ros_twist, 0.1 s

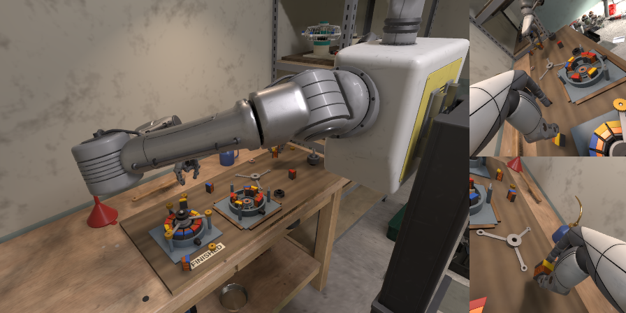R 564 -237 122, 1 0 -100, 82 58 1, 10, tips 16 32 134, 17 69 135, 7 48 68, -11 46 60. L 583 222 170, 0 0 -100, -9 100 0, 22, tips 14 -24 134, 16 -77 135, 7 -47 80, -11 -44 71. Base. Camera -173 654 709, 67 -58 -47, -67 -74 -4

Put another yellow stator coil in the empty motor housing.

right_twist: {linear: {x: -0.060, y: 0.214, z: 0.028}, angular: {x: -0.07, y: 0.06, z: 0.46}}
right_gripper: {position: 0.000}
right_thumb: {thumb_x: 0.000, thumb_y: 0.000, thumb_z: 0.000}
right_index: {index_x: 0.000, index_y: 0.000, index_z: 0.000}
right_middle: {middle_x: 0.000, middle_y: 0.000, middle_z: 0.000}
right_ring: {ring_x: 0.000, ring_y: 0.010, ring_z: 0.003}
left_twist: {linear: {x: 0.002, y: 0.004, z: -0.002}, angular: {x: 0.00, y: 0.00, z: 0.00}}
left_gripper: {position: 0.022}
left_thumb: {thumb_x: 0.000, thumb_y: 0.000, thumb_z: 0.000}
left_index: {index_x: 0.000, index_y: 0.000, index_z: 0.000}
left_middle: {middle_x: 0.000, middle_y: 0.000, middle_z: 0.000}
left_ring: {ring_x: 0.000, ring_y: 0.000, ring_z: 0.000}
cmd_vel: {linear: {x: 0.000, y: 0.000}, angular: {z: 0.00}}
